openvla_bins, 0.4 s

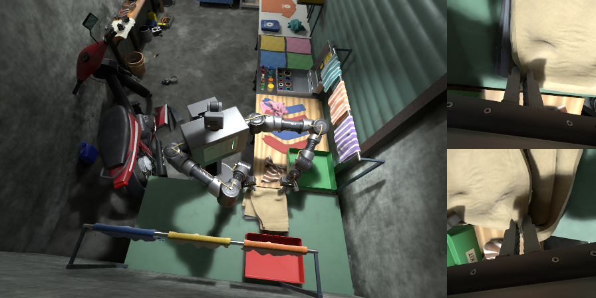R 205 277 1456, 49 61 63, -87 27 41, 7. L 411 293 1449, -19 75 63, -98 -20 -5, 7. Base. Camera 2278, 2 -48 -88

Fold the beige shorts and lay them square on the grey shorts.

128 126 135 130 129 127 10 129 127 136 133 128 128 18 128 128 128
